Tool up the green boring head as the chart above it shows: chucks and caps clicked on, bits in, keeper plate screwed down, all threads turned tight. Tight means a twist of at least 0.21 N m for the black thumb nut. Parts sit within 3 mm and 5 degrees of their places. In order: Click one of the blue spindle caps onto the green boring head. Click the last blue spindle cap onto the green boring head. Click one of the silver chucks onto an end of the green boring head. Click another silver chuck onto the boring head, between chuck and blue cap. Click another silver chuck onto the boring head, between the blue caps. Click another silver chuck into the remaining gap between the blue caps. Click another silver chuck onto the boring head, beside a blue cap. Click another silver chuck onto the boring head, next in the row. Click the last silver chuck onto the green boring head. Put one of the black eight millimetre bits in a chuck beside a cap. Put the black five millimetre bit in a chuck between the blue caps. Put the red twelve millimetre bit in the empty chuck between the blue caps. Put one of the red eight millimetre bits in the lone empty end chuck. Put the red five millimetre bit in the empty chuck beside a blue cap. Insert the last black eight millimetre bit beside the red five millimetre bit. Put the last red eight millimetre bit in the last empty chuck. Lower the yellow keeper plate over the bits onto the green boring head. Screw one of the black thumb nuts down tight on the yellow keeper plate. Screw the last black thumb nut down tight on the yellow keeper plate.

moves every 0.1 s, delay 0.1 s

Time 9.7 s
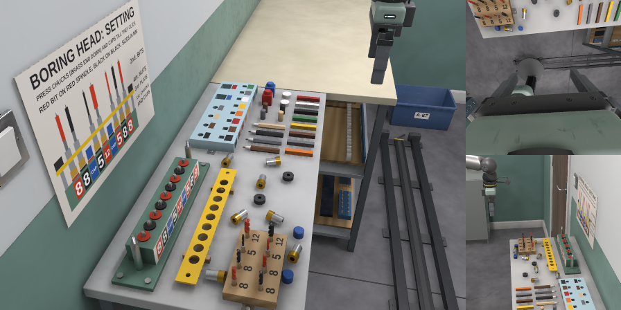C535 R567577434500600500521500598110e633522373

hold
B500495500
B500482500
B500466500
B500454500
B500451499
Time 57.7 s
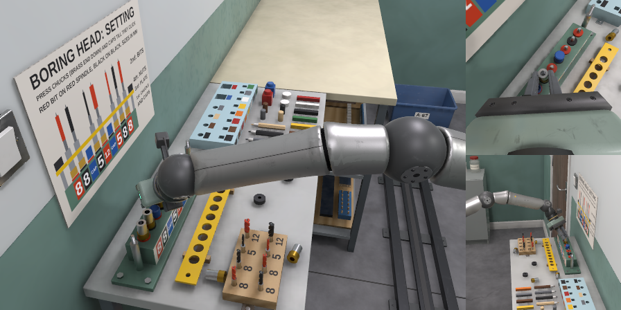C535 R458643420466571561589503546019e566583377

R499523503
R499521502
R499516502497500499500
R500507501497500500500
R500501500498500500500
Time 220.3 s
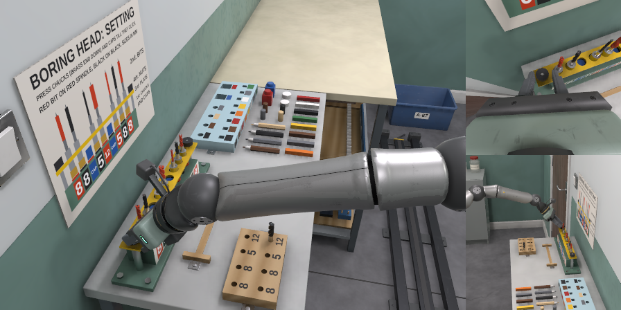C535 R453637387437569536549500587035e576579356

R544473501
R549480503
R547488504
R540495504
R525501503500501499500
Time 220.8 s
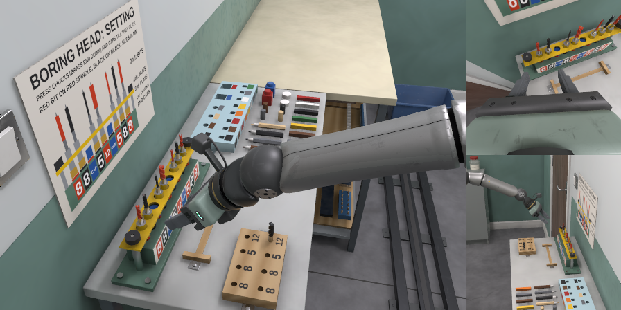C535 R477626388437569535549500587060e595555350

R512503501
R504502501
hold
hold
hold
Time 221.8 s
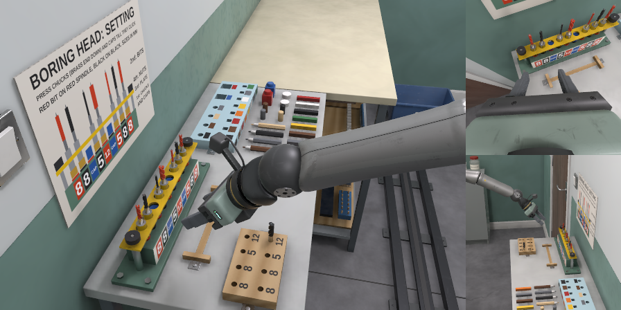C535 R482626389438569536549500587060e600552348

hold
hold
hold
hold
hold
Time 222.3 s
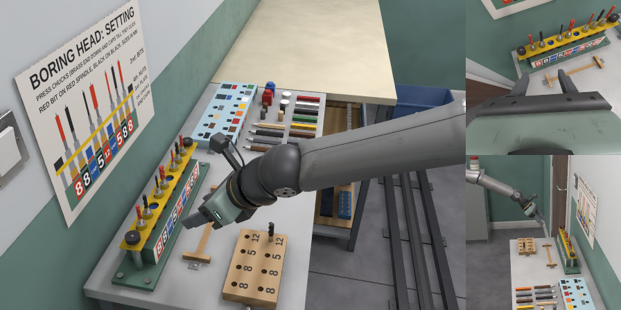C535 R482626389438569536549500587060e600552348

done
